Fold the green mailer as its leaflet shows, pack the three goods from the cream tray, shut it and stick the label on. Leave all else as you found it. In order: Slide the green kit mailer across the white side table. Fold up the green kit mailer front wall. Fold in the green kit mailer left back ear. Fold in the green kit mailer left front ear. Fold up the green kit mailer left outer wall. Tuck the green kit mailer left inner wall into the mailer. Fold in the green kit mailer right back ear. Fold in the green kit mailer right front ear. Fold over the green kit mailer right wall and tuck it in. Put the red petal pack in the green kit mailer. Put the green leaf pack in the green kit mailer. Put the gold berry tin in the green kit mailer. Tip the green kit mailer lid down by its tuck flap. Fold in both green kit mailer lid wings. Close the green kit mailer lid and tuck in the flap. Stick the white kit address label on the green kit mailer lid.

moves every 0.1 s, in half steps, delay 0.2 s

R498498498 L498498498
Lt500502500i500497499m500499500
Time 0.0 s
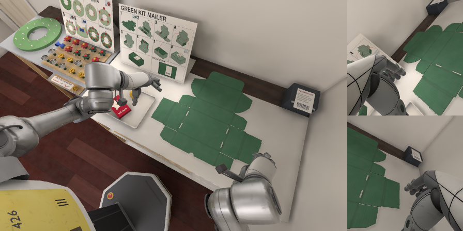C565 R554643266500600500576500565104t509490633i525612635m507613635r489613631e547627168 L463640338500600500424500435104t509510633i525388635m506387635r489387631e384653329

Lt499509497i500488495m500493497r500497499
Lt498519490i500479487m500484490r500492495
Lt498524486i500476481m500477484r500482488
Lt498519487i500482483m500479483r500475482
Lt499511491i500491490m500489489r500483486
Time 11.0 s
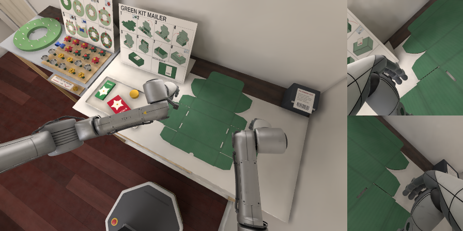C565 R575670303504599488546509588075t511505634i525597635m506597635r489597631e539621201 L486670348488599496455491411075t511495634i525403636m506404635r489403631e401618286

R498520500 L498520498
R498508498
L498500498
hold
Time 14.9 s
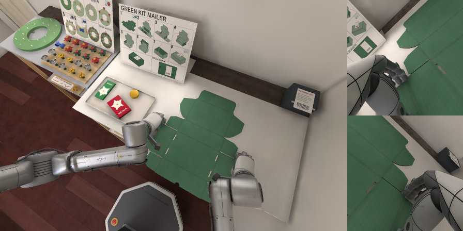C565 R555677268505599490546506588075t511505634i525597636m506597635r489597631e525630164 L469677311489599497456493411074t511495634i525404636m506404635r489403631e379632262

R495508490 L495504490
hold
hold
hold
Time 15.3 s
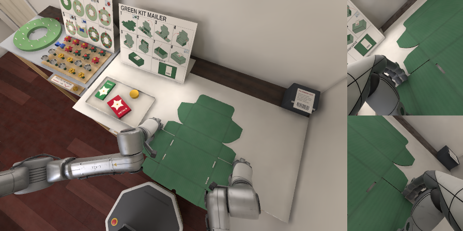C565 R553677263505599490546507588075t511505634i525596635m506597635r489597631e523630159 L467677306489599497456492411075t511495634i525404635m506404635r489403631e377632259

R500494496 L500472504498504502500m500501500r500502500
R499486492498500504500 L503440514498510500500t501497500i500501500m500505500r500505500e501488534
R498486476509500509500i500497500 L509432537498520498500t501496500r500506500e497478556
R490494453520500516500i499504500 L513440557500528496500m500505500r500505500e497470573
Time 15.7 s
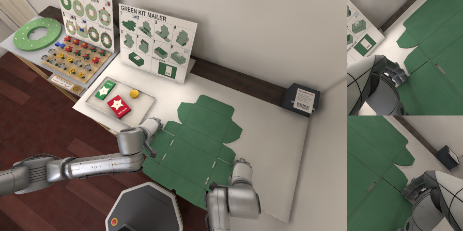C565 R553677262504599489546507588074t511505634i525594636m506597635r489597631e524630159 L467675306489599497455492411074t511495634i525404635m506404635r489403631e377632259

R487502441526500520500i499505500 L516446567499532494500t501496500m500505500r500505500
R487506445526500518500 L518446569499534494500t501496500m500505500r500505500
R493514467515502511500 L518446571499536494500t501496500m500505500r500505500
R497520488 L519448573499536492500t501496500m500505500r500505500
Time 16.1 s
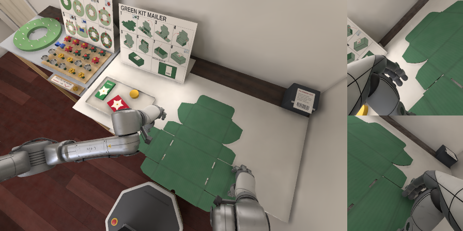C565 R551676255494600502546501589074t511505634i525595636m506597635r489597631e521628146 L470663317491600498439493421067t512490634i525405635m506410635r489410631e376627273

R498514500500500502500 L519450573499536492500t501496500m500505500r500505500
Rt500503500m500499501 L519450573499534494500t501496500m500505500r500505500
Rt500508500i500497500m500498501 L522448570499534494500t501496500m500505500r500505500
R496514496504500500500t500511500i500495500m500497500 L524446570499534492500t501496500m500505500r500505500
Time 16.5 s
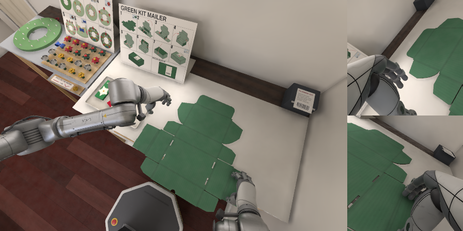C565 R550677251489599508546497589076t511504634i525596636m506596635r489597631e519626140 L475652332494600500420495441058t513485634i525405635m506417635r489417631e376616289

R495510494516500495500t500511500m500498500 L532450567499534494500t501496500m500505500r500504500
R493508491527500487500t500509500i500499500 L540454565499532494500t501496500m500505500r500504500
R493508489533500483500t500507501i500502500m500499501 L553456557500530496500t501496500m500505500r500504500
R493506491535500483500t500505501i500503500 L565460552500528496500m500505500r500504500
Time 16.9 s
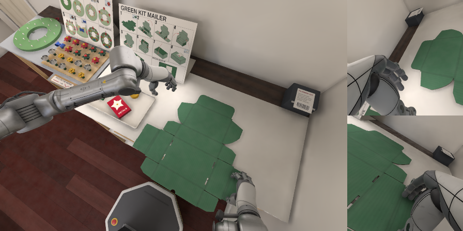C565 R550677251491599512546493588073t511505634i525592636m506596635r489597631e517626139 L481641347498600500407498463050t513480634i525405635m506423635r489423631e379603304

R493506491537500485500t500503501m500500501 L579464547500526498500t501497500m500505500r500504500
R495508490537500485500t500503500i500502500 L584468541502524498500t501497500m500505500r500504500
R495508490537500483500t500505500i500500499 L588474522502522498500t501497500m500505500r500504500
R493508491537500483500t500509500i500498500m500499500 L589482504502518500500t501497500m500505500r500504500
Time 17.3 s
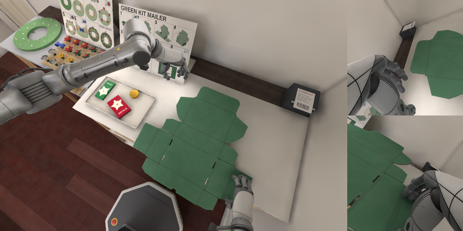C565 R549676250503594535543467584074t511505634i525594636m506595635r489597631e503626131 L495633359500600499401499484043t514476634i525405635m506430635r489428631e395590313

R493508493537500483500t500508500 L591488482502514500500t500497500m500505500r500504500
R495506494533500485500t500505500i500500501m500499500 L591494466502512500500t500497500m500505500r500504500
R498506498521500490500t500504500i500501500m500501500 L590498456502510500500t500497500m500505500r500504500
Rt500502500i500502500 L584500456502508500500t501497500m500505500r500504500
